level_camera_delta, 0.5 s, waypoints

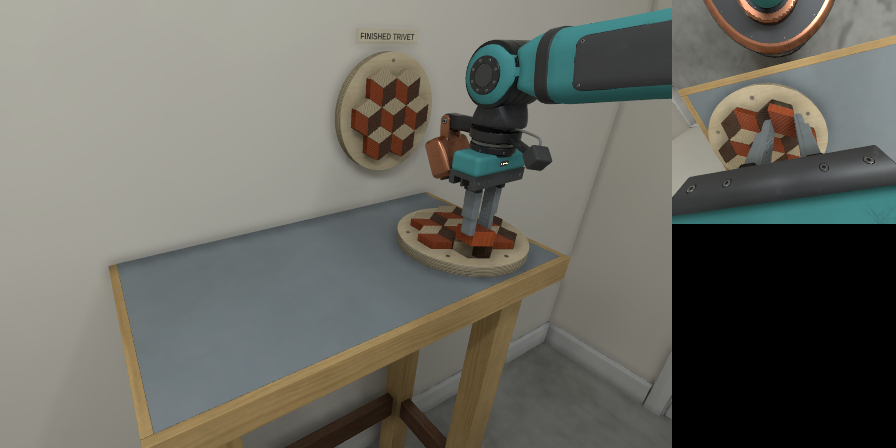R 230 267 560, 0 100 0, -85 0 -53, 29. Camera 342, 1 44 90, 100 -2 0

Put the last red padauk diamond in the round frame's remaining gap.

R499520502500500500494
